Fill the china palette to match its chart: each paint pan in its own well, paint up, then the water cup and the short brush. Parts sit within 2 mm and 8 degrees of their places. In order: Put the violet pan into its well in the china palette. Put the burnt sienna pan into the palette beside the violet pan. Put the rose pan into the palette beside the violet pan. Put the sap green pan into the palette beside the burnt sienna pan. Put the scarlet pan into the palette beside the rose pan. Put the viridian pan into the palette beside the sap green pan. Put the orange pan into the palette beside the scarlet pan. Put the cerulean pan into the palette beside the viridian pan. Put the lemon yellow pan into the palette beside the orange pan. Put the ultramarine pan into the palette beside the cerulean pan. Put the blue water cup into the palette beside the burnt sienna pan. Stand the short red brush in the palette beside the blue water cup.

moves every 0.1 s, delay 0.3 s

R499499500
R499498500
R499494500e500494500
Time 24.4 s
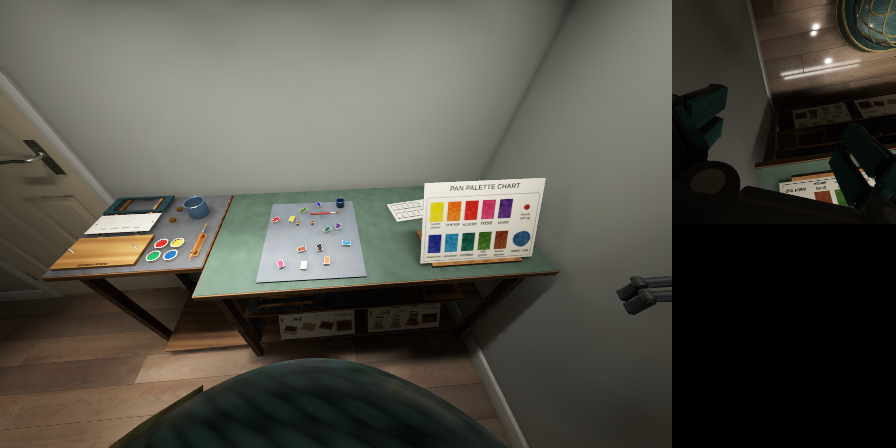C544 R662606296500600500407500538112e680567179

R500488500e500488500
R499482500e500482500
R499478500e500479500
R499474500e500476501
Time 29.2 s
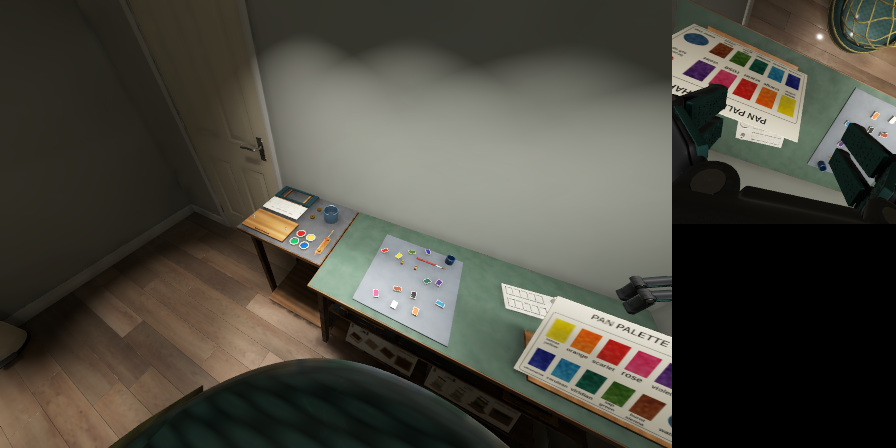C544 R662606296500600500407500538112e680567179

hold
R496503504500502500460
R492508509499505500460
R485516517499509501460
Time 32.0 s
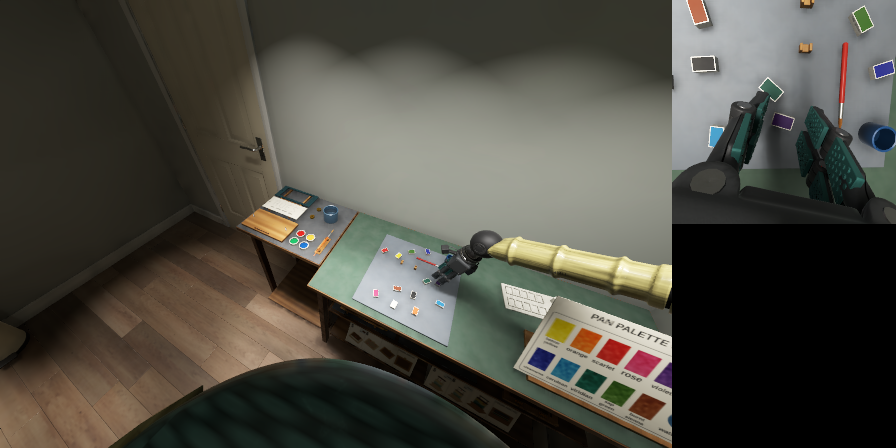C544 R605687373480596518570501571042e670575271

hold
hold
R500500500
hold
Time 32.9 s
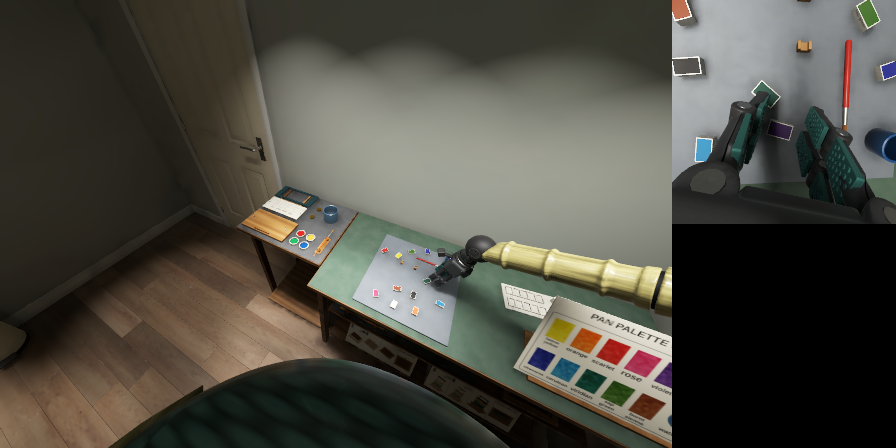C544 R605691374480596520571500571042e669577272

R499508500
R499506500
R499504500
hold
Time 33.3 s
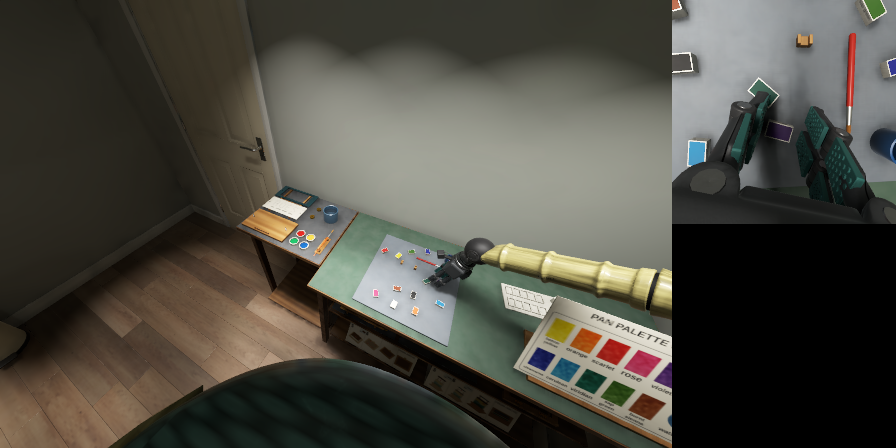C544 R605694374480596520571500570042e669579273

hold
hold
hold
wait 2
R499499501
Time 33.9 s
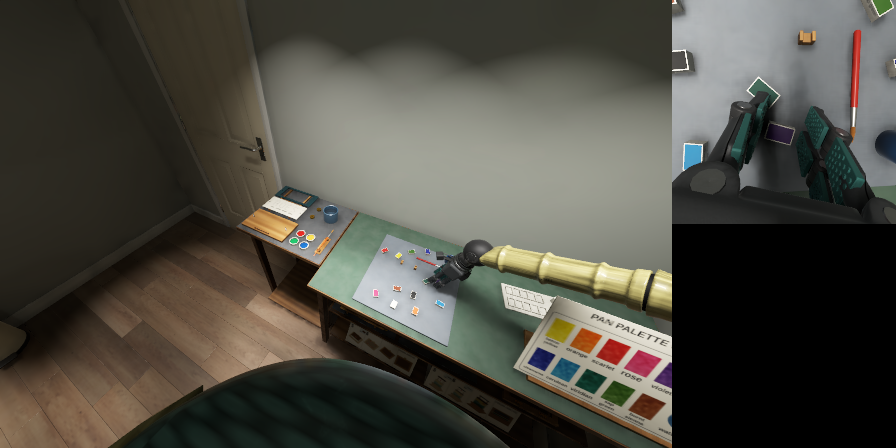C544 R605696374480596520571500570042e669580273

hold
hold
hold
R500500499500500500483
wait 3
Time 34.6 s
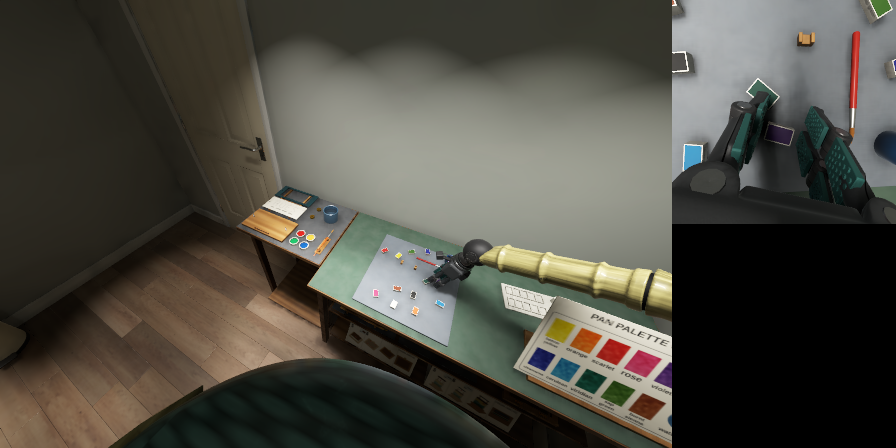C544 R605695374480596520571500570041e669580273

R499497500
R499492500500500500494
R503483500e504495493
R509475498
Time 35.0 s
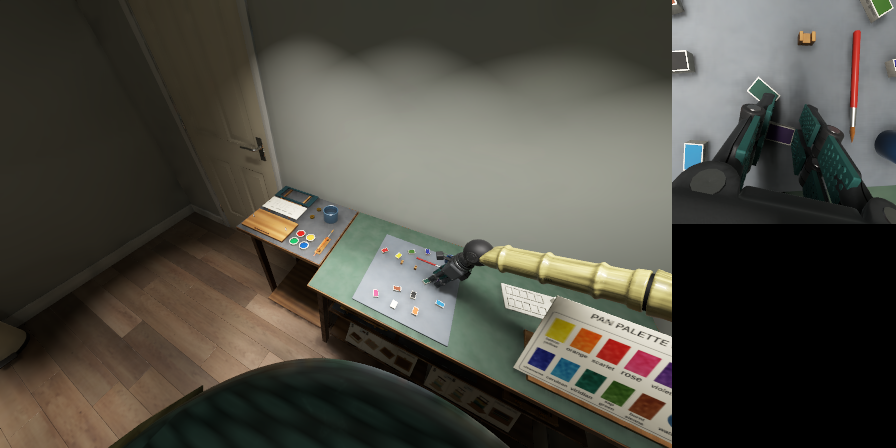C544 R605695374480596520571500570029e669579273

R520473495499499500500
R534475493500497500500
R544481492500495500500
R550487491500493500500
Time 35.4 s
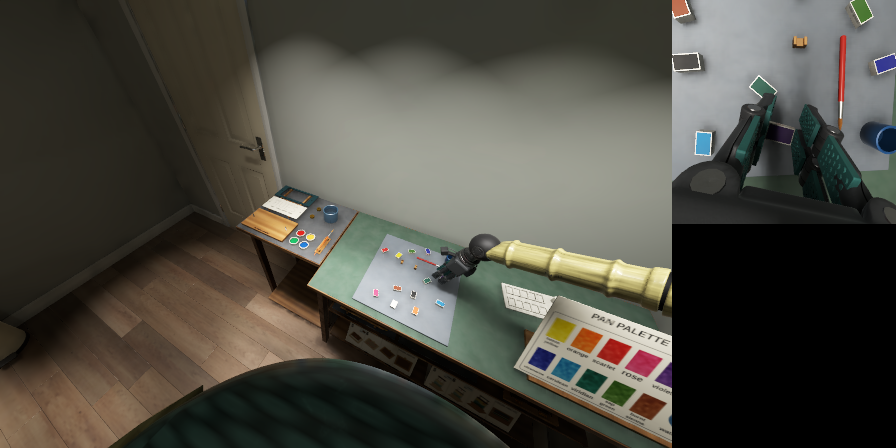C544 R610685373480596520571500570029e671575268

R550492490500492500500
R551495490500492500500
R550497490500492499500
R550499490500492499500
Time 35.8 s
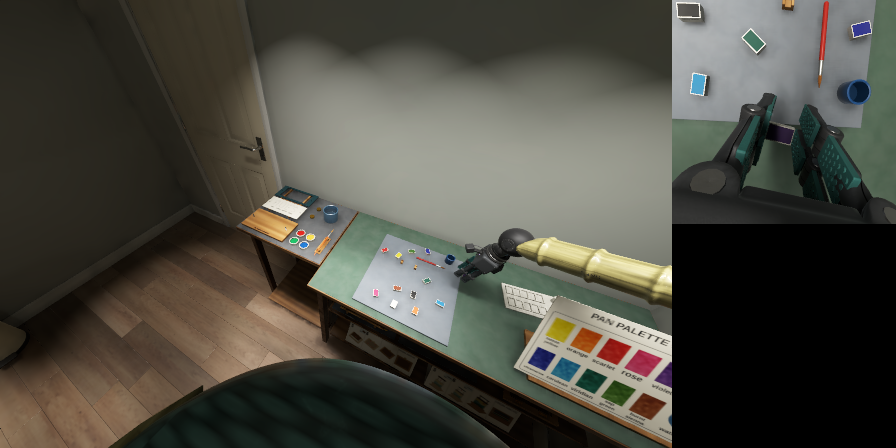C544 R630679369478596518564500577029e676573255

R552499490500492499500
R552499490500492500500
R551500491500492500500
R551502490500492499500
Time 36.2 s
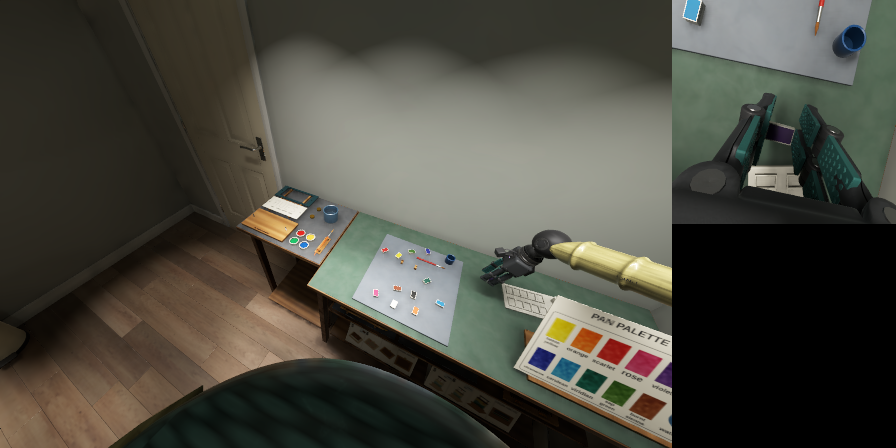C544 R652678365476596515554500584029e679574247

R551504490500492499500
R550505490500492499500
R546506491500493499500
R541509492500495499500
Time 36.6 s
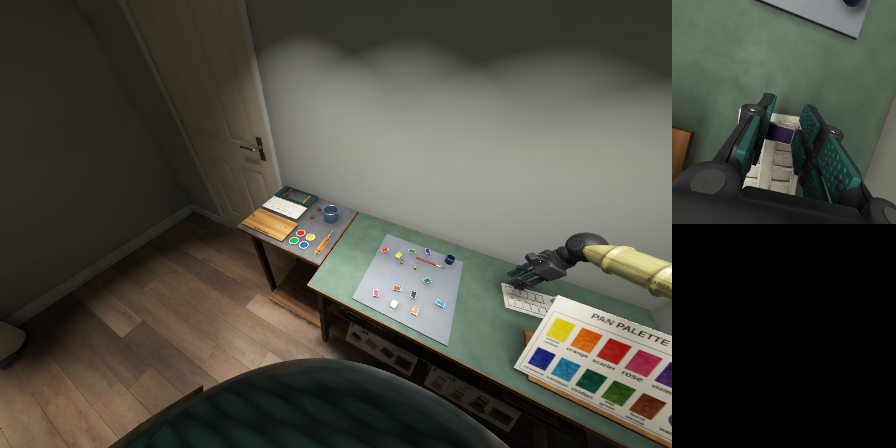C544 R675679360474596512543500590029e680577243

R534513493500497499500
R524515496500498499500
R514514497
R506510499
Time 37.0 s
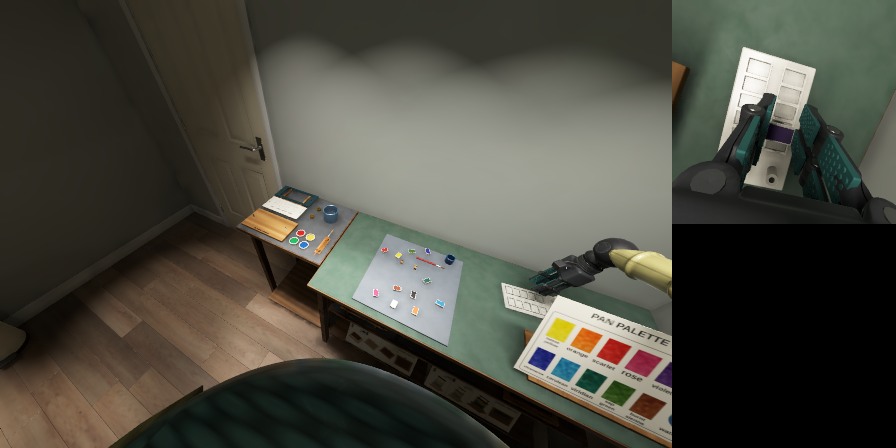C544 R693683357473596510536500593029e680580244

R501506500
hold
hold
R499499500
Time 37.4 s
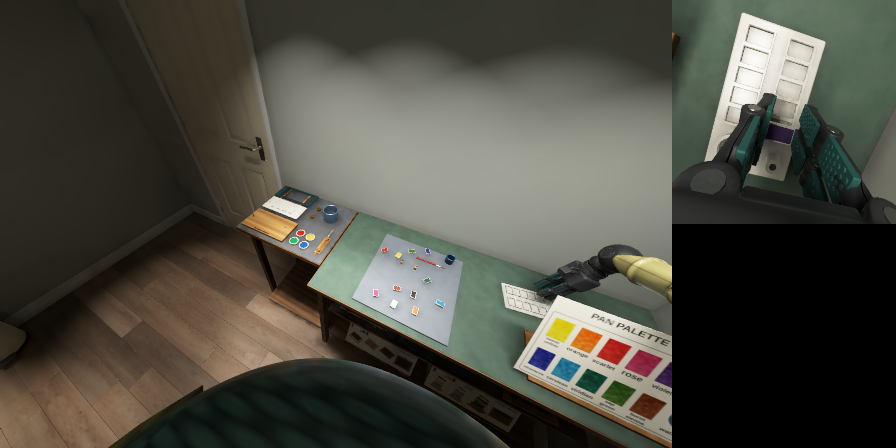C544 R697688356474596509535500594029e679583246

hold
R499501500
R499502500
R499504500
R499506500
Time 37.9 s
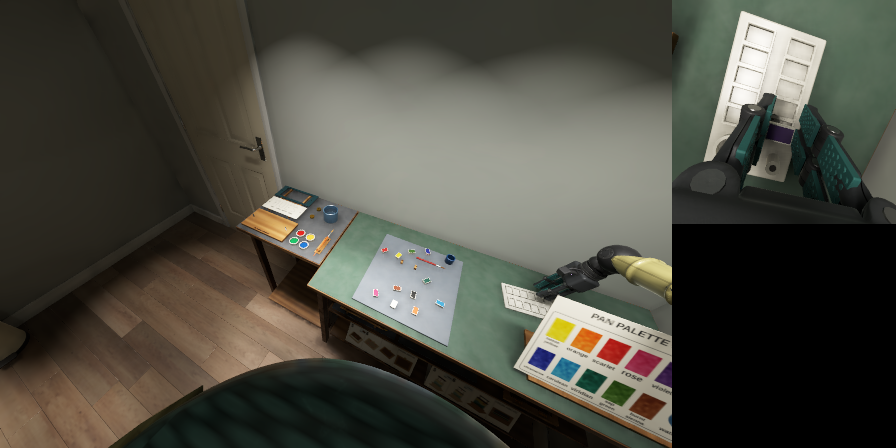C544 R697689356474596509535500594029e679583246

R500507500
R500506500
R499505499
R499505499
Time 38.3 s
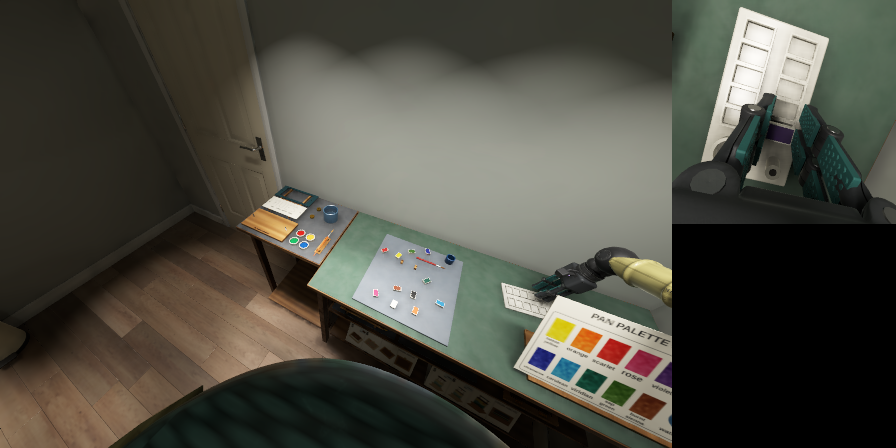C544 R697691356474596509535500594029e679585247

R500504500
R500504500
hold
R499500500
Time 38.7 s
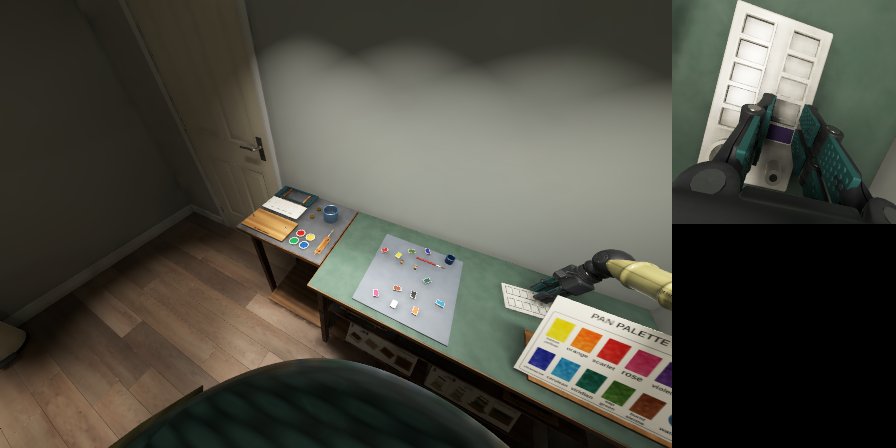C544 R697694356474596509535500594029e678586248

R499500500
hold
hold
R499500500500500500513
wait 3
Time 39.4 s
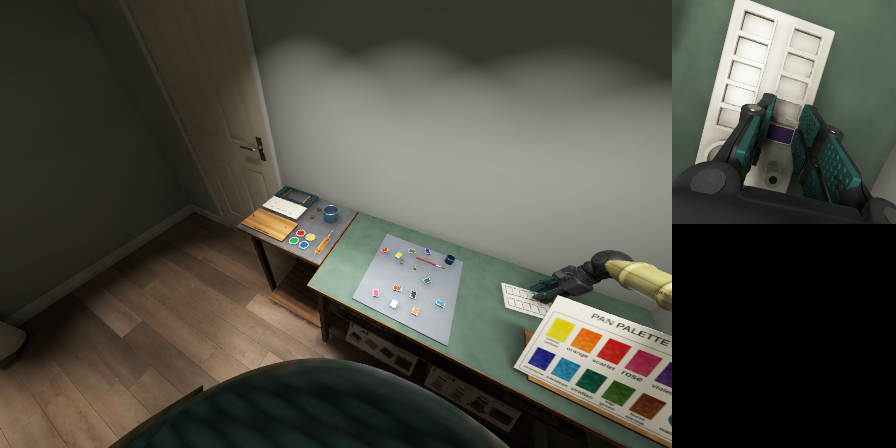C544 R697695356474596509535500594029e678586248

R499496500
R499490500
R495483500
R487476501500501500500e503490489
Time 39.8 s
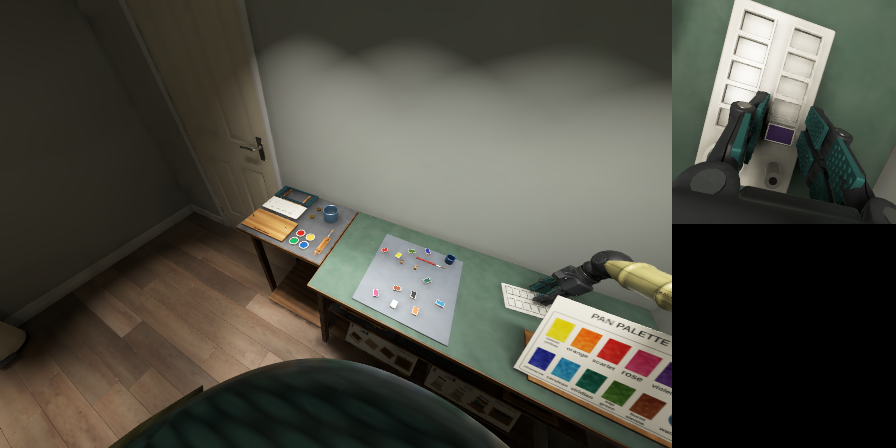C544 R697695356474596509535500594042e678586248

R474474502500503500500
R460478504500506500500
R450485504499509500500
R446489505499512501500
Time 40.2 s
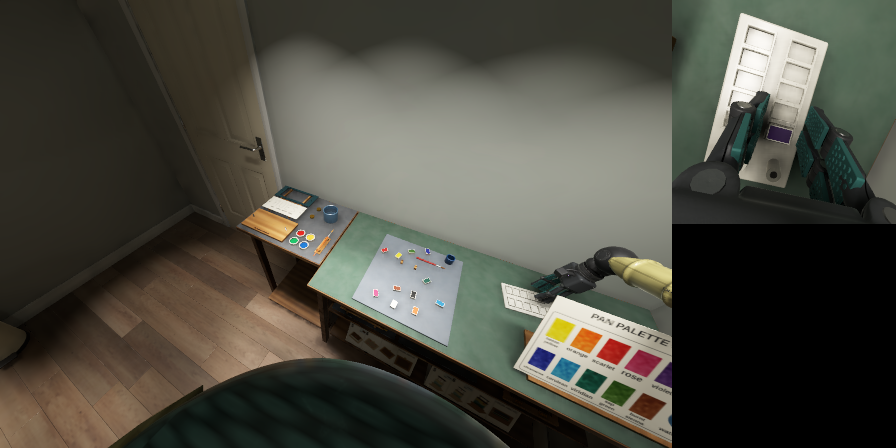C544 R693688356474596510536500593042e679583243

R445493505500516501500
R446496505500518501500
R445497505500519501500
R444498505500520500500e499494506
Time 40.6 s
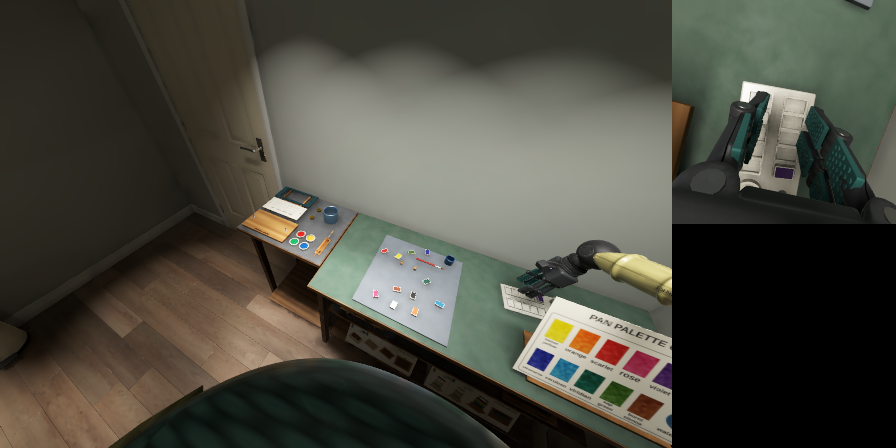C544 R673682358476596513550500587042e681578240

R445499505500520500500e498495508
R445500505500520501500
R445499505500520501500
R445500505499521501500
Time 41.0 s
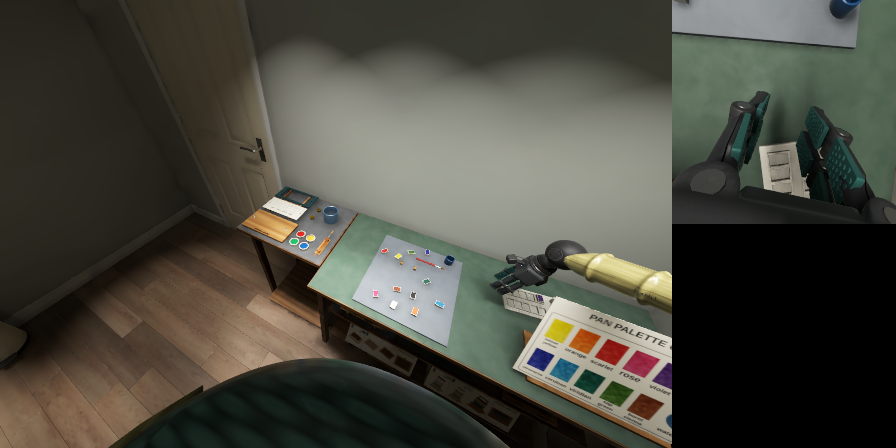C544 R649681360482596520573500569042e680574243

R446500505499520501500e492497526
R445500505500520500500e490501529
R445500504500521500500
R446500504500521501500
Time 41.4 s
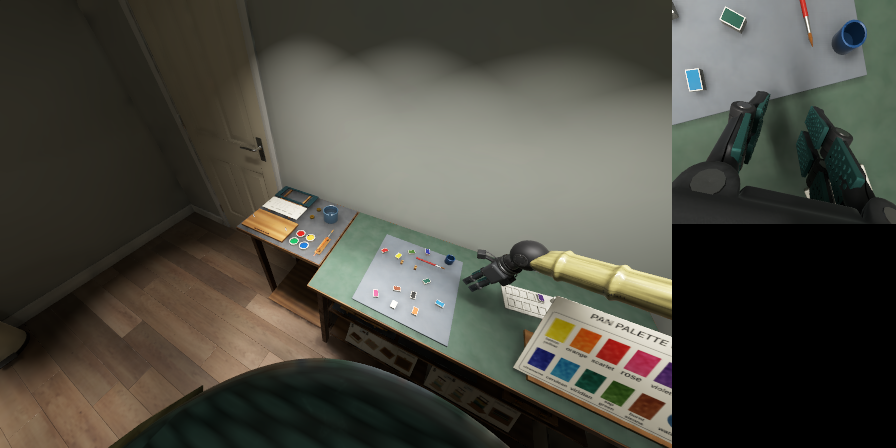C544 R626681363488596525590500544042e677571253

R445500505500520501500
R446502505500520500500e482511539
R445502505500519500500
R446505504500516500500
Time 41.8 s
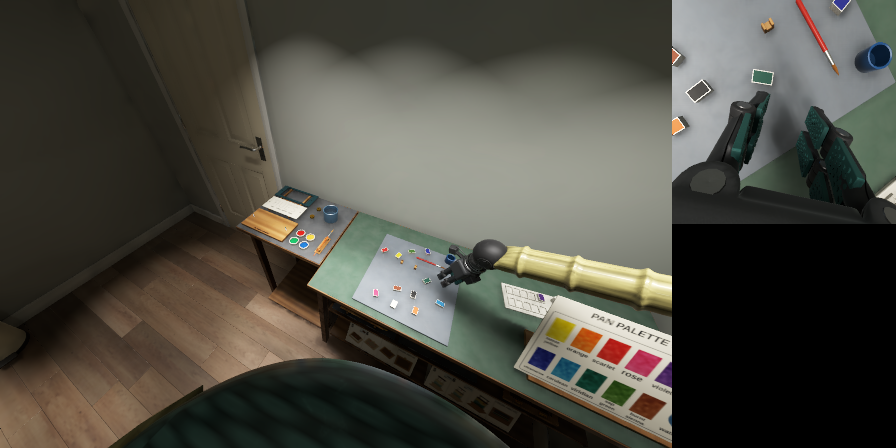C544 R602680364496596527599500515042e671571268

R448508504500513500500
R452510504500510500500e474518536
R461513504500507501500
R472516502500504501500
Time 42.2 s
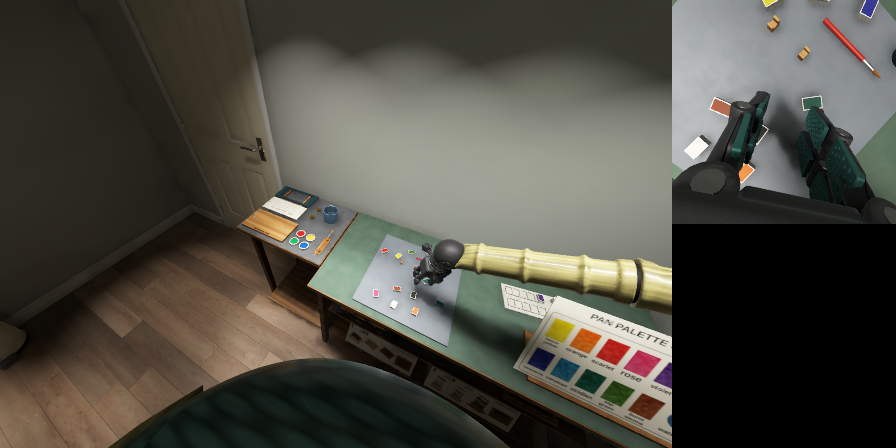C544 R579682367503596528599500489042e661577286

R484515501500502500500
R493511500
R498508500
hold
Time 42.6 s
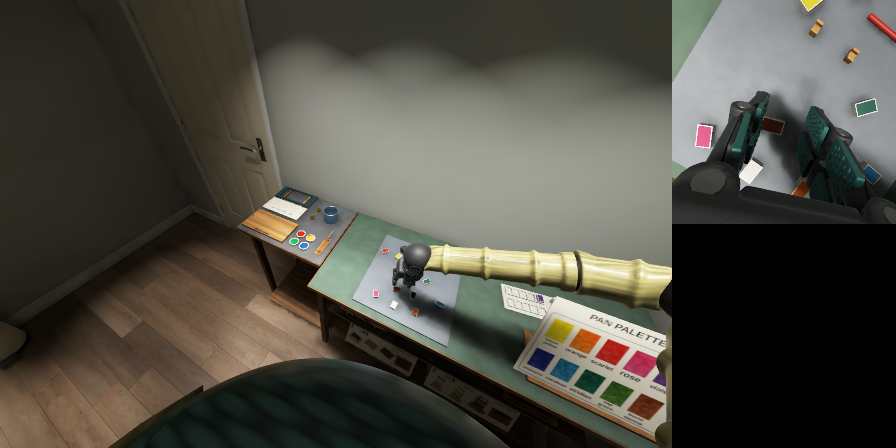C544 R564689368505596527598500480042e653585295

hold
hold
R501501500
R501503500
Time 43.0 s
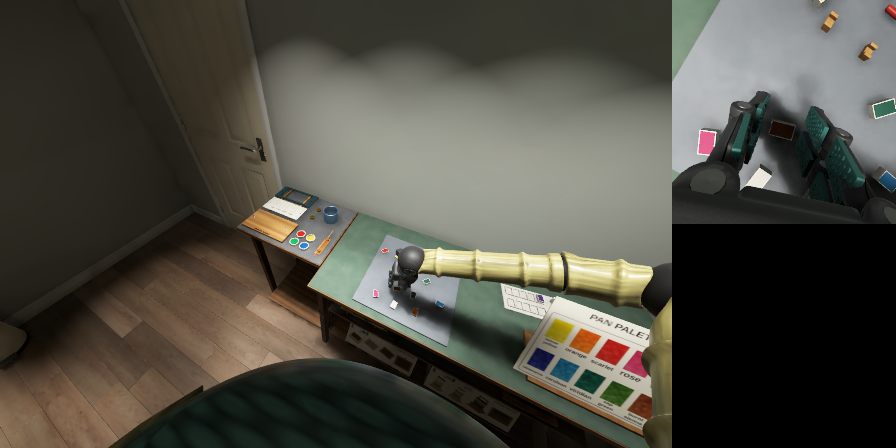C544 R563692368506596527598500479042e653586296

R502505499
R501506499
R501507500
R500506500
R500505500
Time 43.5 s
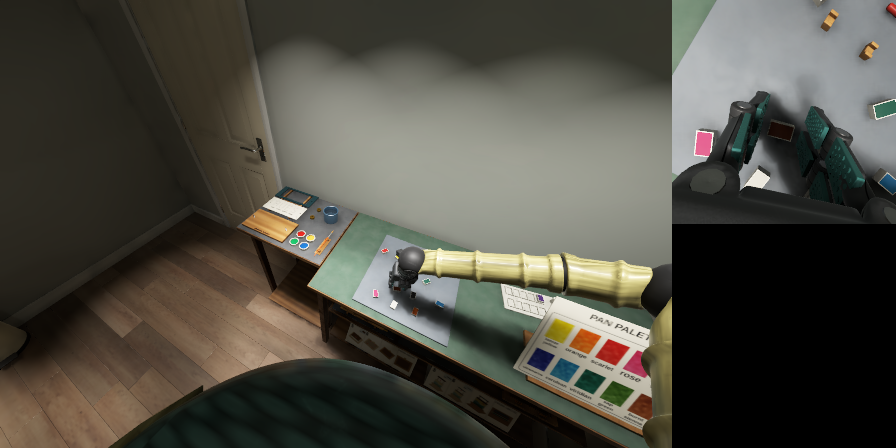C544 R564693368506596527598500479042e653587295

R500504500
hold
R499500500
hold
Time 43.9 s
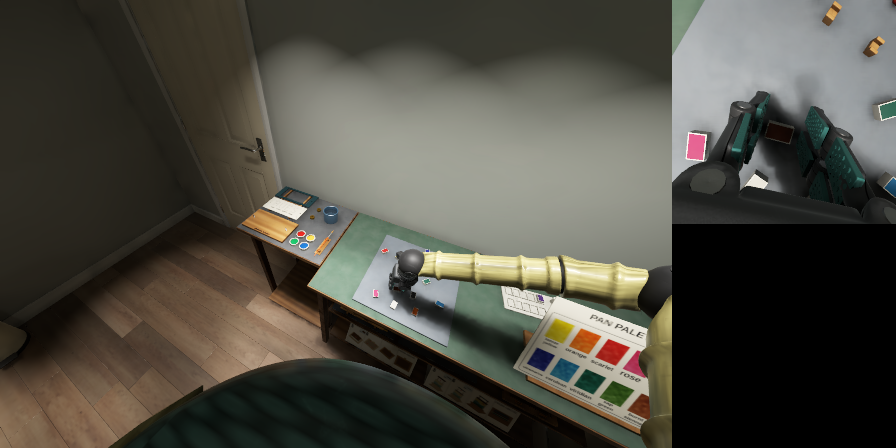C544 R564696368506596527598500479042e652588296

hold
R500500500500500500482
hold
hold
hold
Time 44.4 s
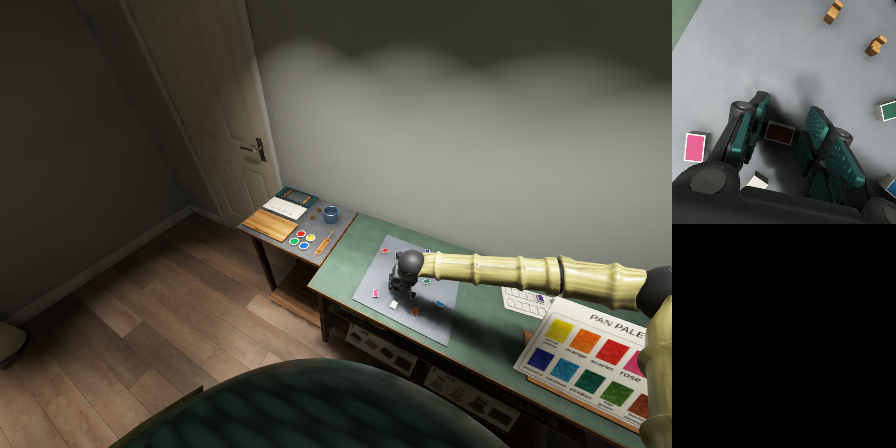C544 R564696368505596527598500479042e652588296

R499499500
R499494500500500500494
R501487500
R507478499500499500500
